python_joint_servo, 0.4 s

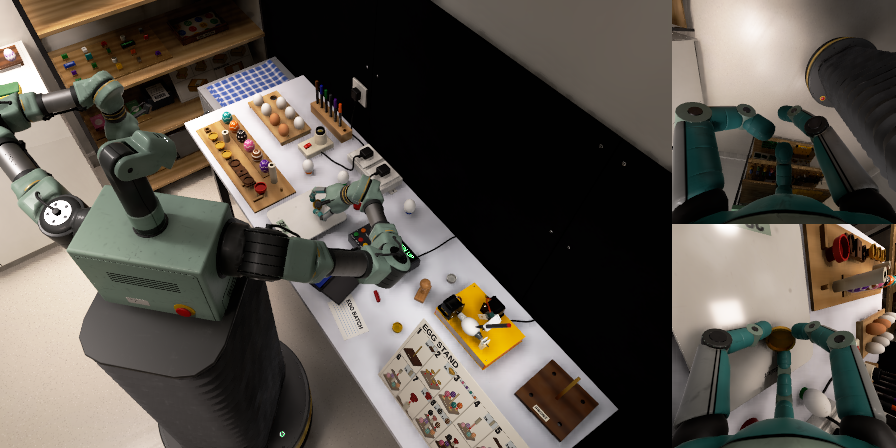R joints 31 47 -41 87 -107 68 162, 512 -216 43, 22 68 -70, 93 6 36, 30, tips 0 -25 146, 16 9 146, -22 13 146. L joints 102 61 -97 119 -118 109 -68, 419 300 267, 0 0 -100, -1 -100 0, 10, tips 0 0 147, 16 -10 109, -16 -10 108. Torso joints 396. Base. Camera -488 -471 1362, 57 11 -81, 19 -98 0
right.servo_j([0.533, 0.818, -0.720, 1.524, -1.860, 1.187, 2.826])
right.gripper.move(0.030)
right.move_thumb(0.000, -0.025, 0.146)
right.move_index(0.016, 0.009, 0.146)
right.move_middle(-0.022, 0.013, 0.146)
left.servo_j([1.783, 1.059, -1.693, 2.075, -2.068, 1.911, -1.183])
left.gripper.move(0.010)
left.move_thumb(0.000, 0.000, 0.147)
left.move_index(0.016, -0.010, 0.109)
left.move_middle(-0.016, -0.010, 0.108)
torso.move(0.396)
base.move(0.000, 0.000, 0.000)

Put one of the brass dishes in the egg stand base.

right.servo_j([0.561, 0.853, -0.712, 1.593, -1.870, 1.219, 2.887])
right.gripper.move(0.016)
right.move_thumb(0.000, -0.020, 0.144)
right.move_index(0.010, 0.005, 0.143)
right.move_middle(-0.015, 0.008, 0.143)
left.move_index(0.016, -0.010, 0.108)
left.move_middle(-0.017, -0.010, 0.108)
